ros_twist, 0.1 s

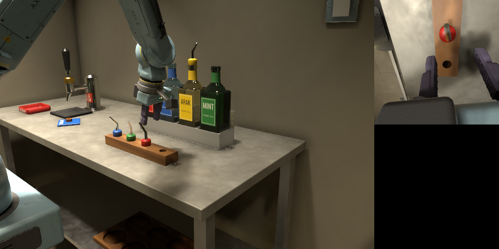R 503 20 114, -4 24 -97, 99 16 0, 46. Base. Camera -39 -625 343, 71 64 -28, 67 -75 -1

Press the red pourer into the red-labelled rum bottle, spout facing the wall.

twist: {linear: {x: 0.000, y: 0.000, z: 0.000}, angular: {x: 0.00, y: 0.00, z: 0.00}}
gripper: {position: 0.046}
cmd_vel: {linear: {x: 0.000, y: 0.000}, angular: {z: 0.00}}
